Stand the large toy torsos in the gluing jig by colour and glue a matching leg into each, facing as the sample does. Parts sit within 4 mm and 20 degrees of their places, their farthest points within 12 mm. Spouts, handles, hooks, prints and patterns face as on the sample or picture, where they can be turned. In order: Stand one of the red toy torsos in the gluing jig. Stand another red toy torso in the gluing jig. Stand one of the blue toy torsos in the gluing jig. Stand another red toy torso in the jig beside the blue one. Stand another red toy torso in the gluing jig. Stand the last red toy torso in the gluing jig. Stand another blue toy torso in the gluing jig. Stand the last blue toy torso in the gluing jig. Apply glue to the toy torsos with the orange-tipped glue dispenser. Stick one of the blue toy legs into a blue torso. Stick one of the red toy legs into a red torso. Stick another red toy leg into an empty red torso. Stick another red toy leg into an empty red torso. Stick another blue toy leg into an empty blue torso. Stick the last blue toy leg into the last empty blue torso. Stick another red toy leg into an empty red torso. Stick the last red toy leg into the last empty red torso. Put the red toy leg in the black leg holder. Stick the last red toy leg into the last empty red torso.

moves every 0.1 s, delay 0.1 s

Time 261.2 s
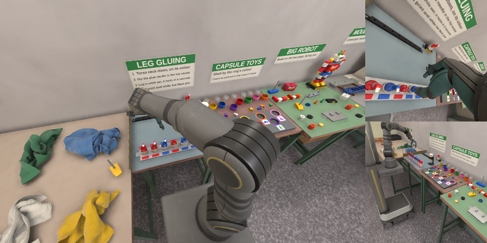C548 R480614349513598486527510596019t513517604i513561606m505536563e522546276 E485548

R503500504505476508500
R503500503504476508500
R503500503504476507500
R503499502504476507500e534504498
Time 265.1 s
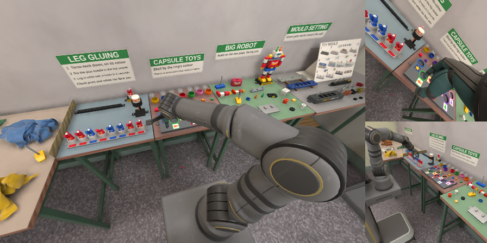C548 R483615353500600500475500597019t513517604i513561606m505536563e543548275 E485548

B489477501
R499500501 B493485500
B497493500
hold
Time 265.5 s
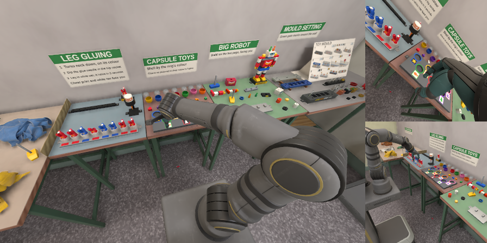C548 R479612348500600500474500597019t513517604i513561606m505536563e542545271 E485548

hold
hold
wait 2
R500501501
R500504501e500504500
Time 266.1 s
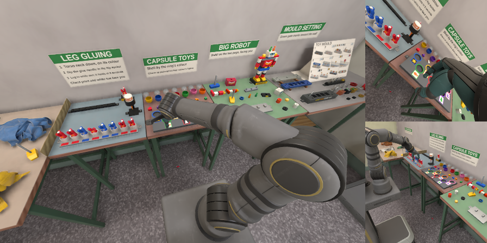C548 R479612348500600500474500597019t513517604i513561606m505536563e542545271 E485548

R500508501e500508500
R501512500e501513500
R501516500e501517500
R501520500e501521500
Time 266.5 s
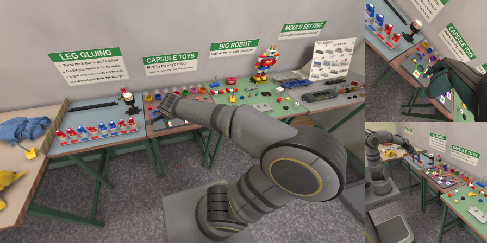C548 R481617353500600500475500597019t513517604i513561606m505536563e544549274 E485548

R500524501e500524500
R500528501e499526500
R500532501e497527500
R500533501e498527500
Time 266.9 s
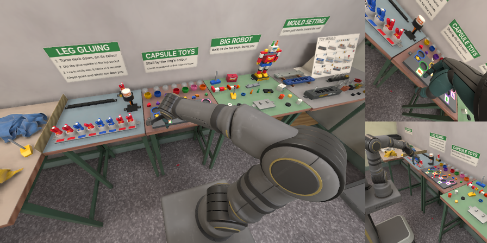C548 R481616352500600500475500597019t513517604i513561606m505536563e544548274 E485548

R500531501e499527500
R500528501e500527500
R501526500e500527499
R501526500e500527499
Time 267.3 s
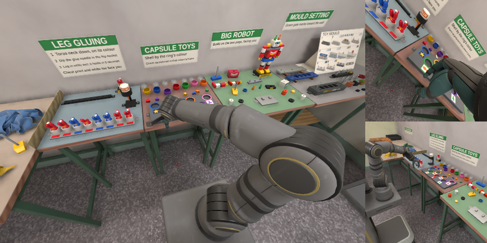C547 R481615355500600500474500597019t513517604i513561606m505536563e544545277 E485548

R501527500e500527500
R500527501e500527500
R500528501e500527500
R500527501e500528500
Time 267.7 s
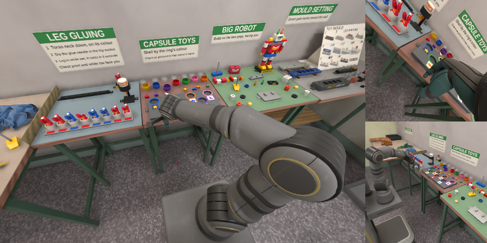C548 R479622353500600500474500597019t513517604i513561606m505536563e541552275 E485548

R500528501e500528500
R500527500e501528500
R500527500e501528500
R501526500e501528500
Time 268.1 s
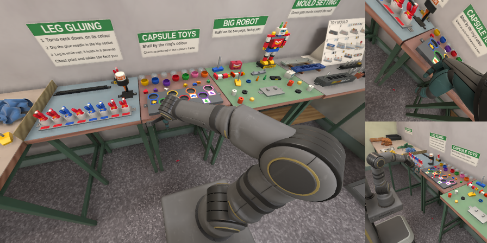C548 R483619354500600500474500597019t513517604i513561606m505536563e546549276 E485548

R501526501e500528500
R501528501e500528500
R500528501e500528500
R500528501e500528500
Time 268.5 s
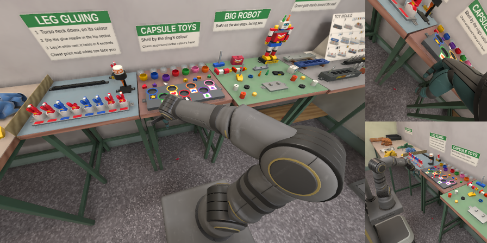C548 R480619352500600500475500597019t513517604i513561606m505536563e542549273 E485548

R500527500e500528500
R500528500e500528500
R500528500e500528500
R500527501e500528500
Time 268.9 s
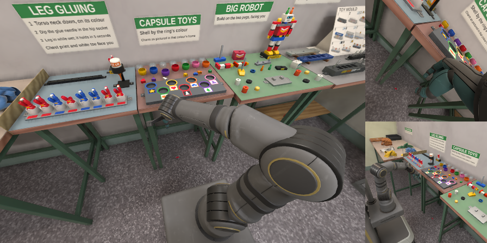C549 R482617350500600500474500597019t513517604i513561606m505536563e544548272 E485548

R501528501e500528500
R501527501e500528500
R501528500e500528500
R500527500e500528500
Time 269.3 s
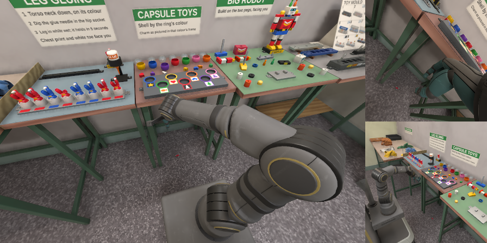C548 R483617352500600500474500597019t513517604i513561606m505536563e545547273 E485548

R500527500e500528500
R500527501e500528500
R500527501e500528500
R500529501e500528500
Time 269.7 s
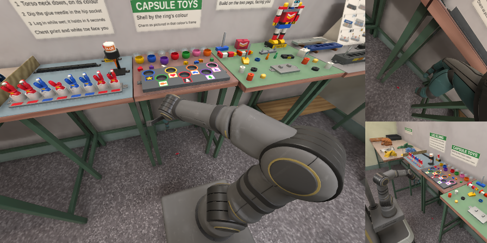C549 R486619351500600500474500597019t513517604i513561606m505536563e549550273 E485548

R500529500e500528500
R500529500e500528500
R500527500e500528500
R501527501e500528500
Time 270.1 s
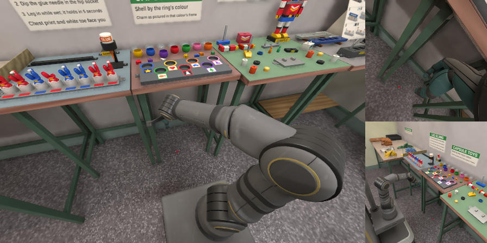C548 R481618352500600500475500597019t513517604i513561606m505536563e544549274 E485548

R501527501e500528500
R501528501e500528500
R500527500e501528500
R500524500e502528500
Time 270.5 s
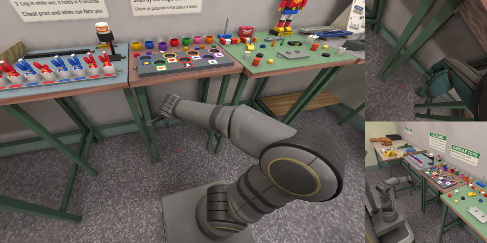C548 R483617349500600500474500597019t513517604i513561606m505536563e545547271 E485548

R500520500e503527500
R500515500e502521500
R500511500e501514500
Re500507500
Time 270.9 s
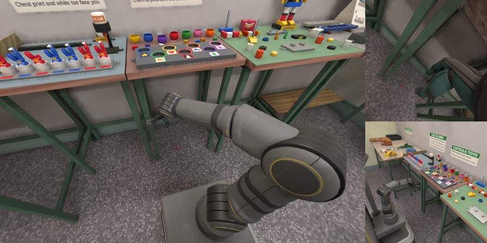C548 R481616353500600500475500597019t513517604i513561606m505536563e544548275 E485548

hold
hold
hold
R500502501
R500507501e500507500
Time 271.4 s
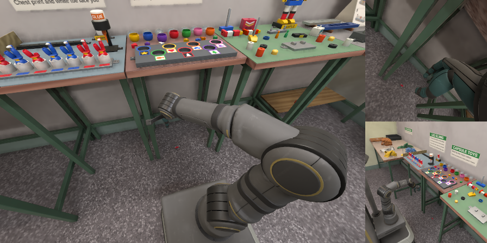C548 R483614351500600500474500596019t513517604i513561606m505536563e547547273 E485548

R501516501e500516500
R501525500e500524500
R500531500e498527500
R500534500e498528500
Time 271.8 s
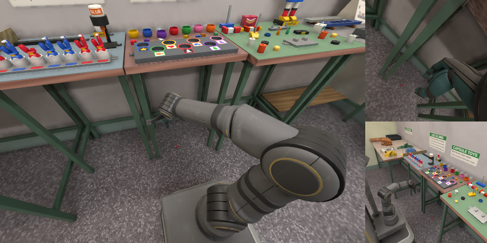C548 R477616350500600500474500596019t513517604i513561606m505536563e541548272 E485548

R500532500e498528500
R501525501e501528500
Re502522500
R500506501
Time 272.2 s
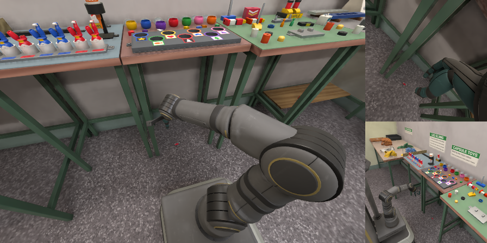C548 R482615348500600500477500597019t513517604i513561606m505536563e543546268 E485548

hold
hold
hold
R501506502501500497500t500498500i500502500
R501513505503499494500
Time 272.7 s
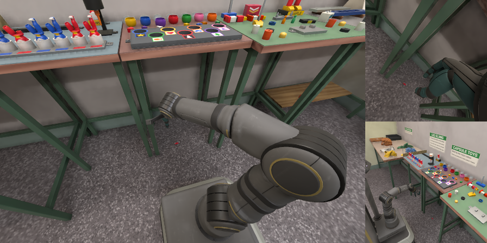C548 R482615354500600500474500596019t513517604i513561606m505536563e546548276 E485548

R502526510506499489500t500499500
R503539515508499485500
R503552520509499482500
R505561523509499481500
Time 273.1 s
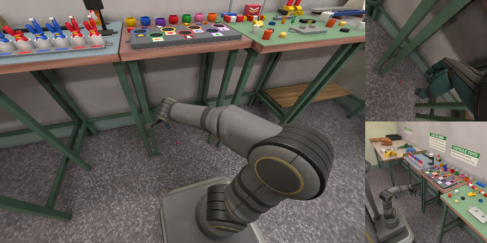C548 R483621357510599505473498596021t513516604i513563606m505536563e538547276 E485548

R506567524509498481500
R507569524509498482500e412523515
R507570523509498482500e406536512
R507569522509498482500
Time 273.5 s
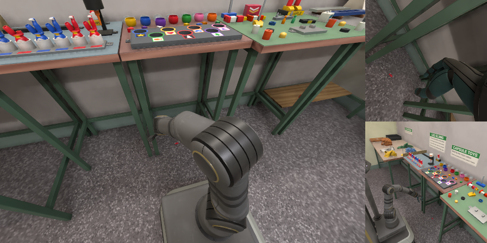C548 R485642365530594515471494596021t513516604i513563606m505536563e514549281 E485548

R508569521509498482500
R508569520509498483500
R509569518507499488500
R510569516505499493500
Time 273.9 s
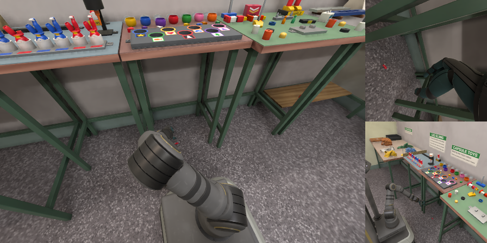C548 R488664372548584524468491594021t513516604i513563606m505536563e485567284 E485548

R511569514
R512569513
R512569510500500500500
R513569509e498553533
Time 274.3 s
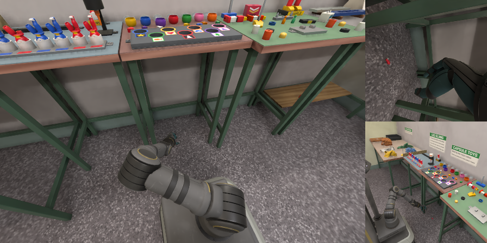C548 R492686377554579528466489594021t513516604i513563606m505536563e473589290 E485548

R513569507e501555529
R514568506e504557525
R514567504e508557522
R514565503e511556518
